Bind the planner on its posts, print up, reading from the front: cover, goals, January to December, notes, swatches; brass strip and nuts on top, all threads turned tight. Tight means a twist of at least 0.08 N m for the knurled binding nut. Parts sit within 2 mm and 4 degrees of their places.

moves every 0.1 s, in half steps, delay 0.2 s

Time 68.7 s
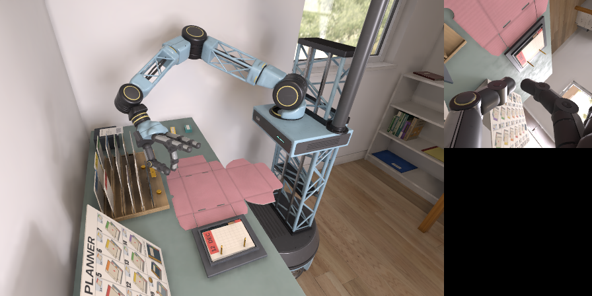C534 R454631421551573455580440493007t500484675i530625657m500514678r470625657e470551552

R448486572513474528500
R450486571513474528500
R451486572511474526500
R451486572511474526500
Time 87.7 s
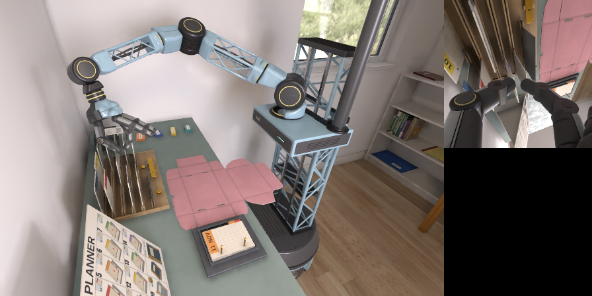C534 R408625441531594483594472520007t500484676i530625657m500514678r470624657e467544534

R409512541509478523500
R407526525507484520500
R424536503
R446538490503498505500
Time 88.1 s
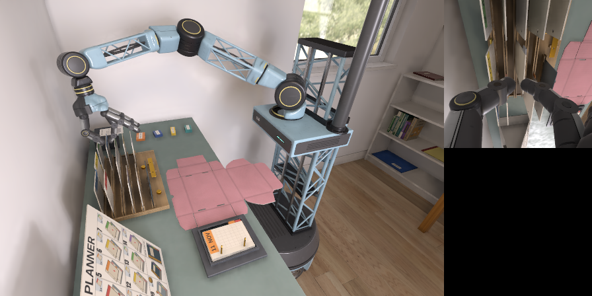C534 R389625452517598494593486535007t500484676i530625657m500514678r470624657e467545530

R471526491
hold
R498502501
R500502500500500503500
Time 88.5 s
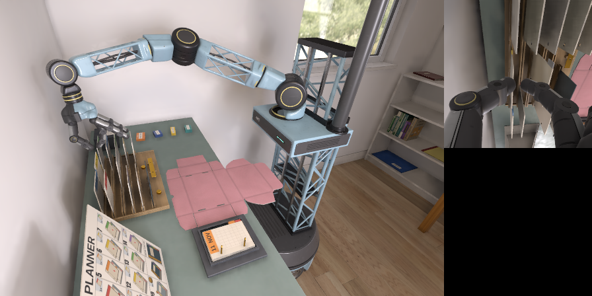C534 R379630451514599496592489536007t500484676i530625657m500514678r470624657e463552521

hold
hold
R496516498
R494532495
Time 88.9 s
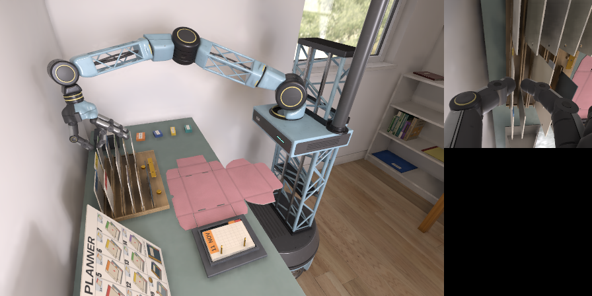C534 R379631451513599496593490537007t500484676i530625657m500514678r470624657e463552522

R495540496
R497536500e491524501
R499528498
R499522498
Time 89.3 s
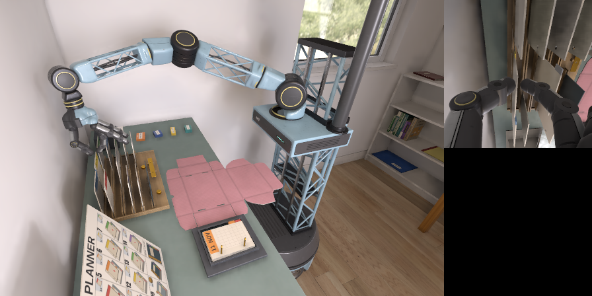C534 R378638450513599496592489537007t500484676i530625657m500514678r470624657e461556521

hold
hold
hold
R500502500t500503500m500497500
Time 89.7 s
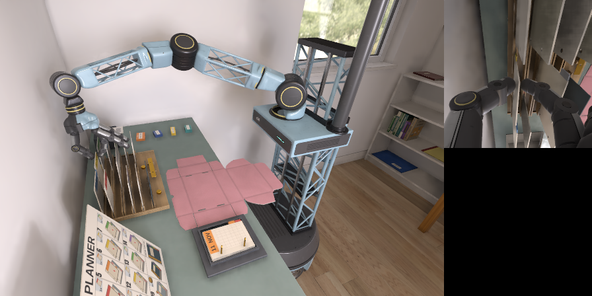C534 R377641450513599496593490537007t500484676i530625657m500514678r470624657e461558521

Rt500504500m500495500
R500502500t500504500m500495500
Rt500504500m500495500
R500494500t500502499m500495498
R500486500t500509496i500495505m500485493r500495504
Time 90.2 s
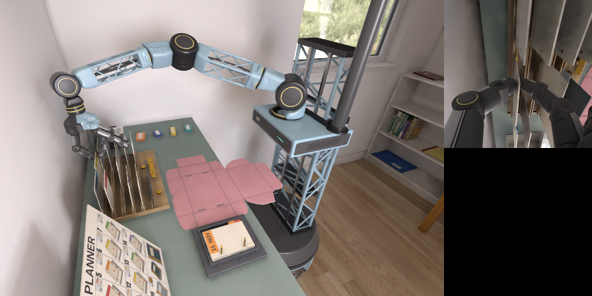C534 R377641450513599496593490537001t500487676i530625657m500511678r470624657e461558521

R500466500t500515492i500493506m500475486r500493506
R500444500t500517491i500493506m500472484r500492506
R501422502t500517492i500492506r500492506
R500408500i500492506r500492506
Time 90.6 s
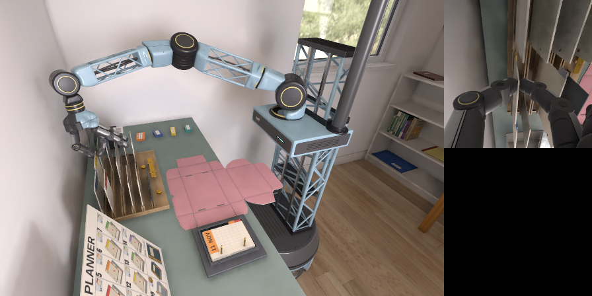C534 R377636450513599496593490537000t500489675i530619661m500509678r470619661e462554521

R500400500i500492506r500492505e511466485
R500400500i500492505r500492505e510472483
R505404504i500492505r500492505
R517406507i500493504r500492505
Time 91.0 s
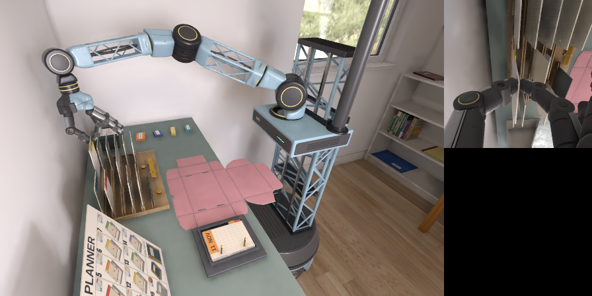C534 R378619450512599495593490537000t500489675i530612667m500509678r470611668e464548519

R540418515i500493504r500492504
R555436522r500493504
R540464518i500496502r500494503
R516488506
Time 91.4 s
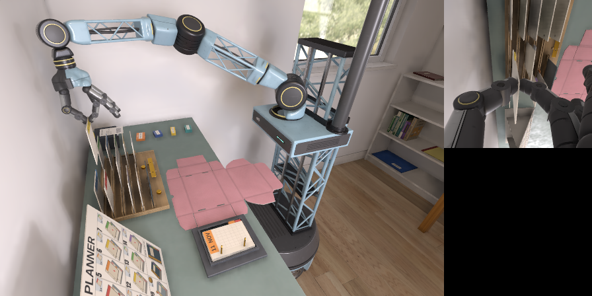C534 R383598452512599496593490536000t500489675i530601674m500509677r470599674e470535523

hold
Ri500498501
R506498498499498498500t500514493i500497501m500476487r500499500
R533498474490496493500t500510496m500482492
